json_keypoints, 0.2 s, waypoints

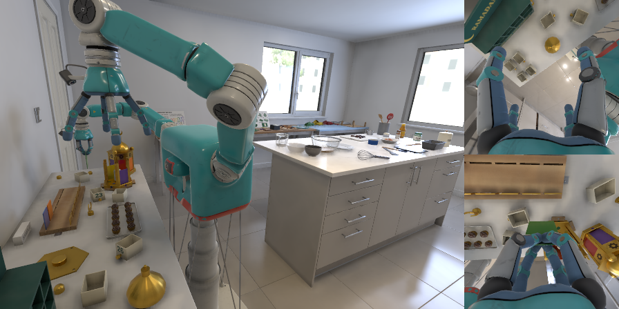R 414 -534 236, -1 -7 -100, -78 -62 5, 2, tips 0 -7 122, 8 0 122, 0 8 123, -8 0 122. L 378 317 483, 0 0 -100, 0 -100 0, 126, tips 0 73 123, 73 0 123, 0 -73 123, -73 0 123. Base. Camera 433 845 577, -54 -80 -27, -83 55 4
{"right": {"points": [414.8, -525.3, 355.2, 422.0, -527.2, 235.0, 405.1, -540.7, 236.2], "thumb": [0.0, -7.3, 122.1], "index": [7.6, 0.0, 122.1], "middle": [0.0, 7.7, 122.6], "ring": [-8.0, 0.0, 122.0]}, "left": {"points": [378.0, 316.8, 603.2, 377.9, 243.8, 483.2, 377.9, 389.9, 483.2], "thumb": [0.0, 72.7, 123.1], "index": [72.8, 0.0, 123.1], "middle": [0.0, -72.8, 123.1], "ring": [-72.8, 0.0, 123.1]}, "base": [0.0, 0.0, 0.000]}

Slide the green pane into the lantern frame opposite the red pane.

{"right": {"points": [380.4, -558.1, 375.3, 386.2, -562.5, 255.1, 370.6, -575.0, 256.4], "thumb": [0.0, 6.9, 112.9], "index": [-12.8, 0.0, 108.3], "middle": [0.0, -13.7, 107.7], "ring": [11.6, 0.0, 108.7]}, "left": {"points": [377.8, 316.8, 603.2, 377.8, 243.7, 483.2, 377.9, 389.8, 483.2]}}
